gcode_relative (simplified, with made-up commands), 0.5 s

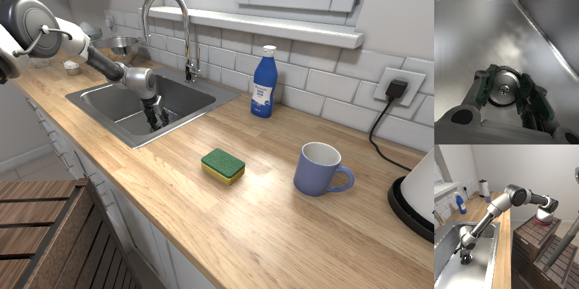R 492 677 772, 7 33 -94, 98 -21 0, 45. Camera 708 -200 1297, 4 80 -60, 100 -5 0

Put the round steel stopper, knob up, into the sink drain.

G91 G1 X-4.6 Y-11.9 Z28.5 A0.1 B0.5 C-0.1 S56.4
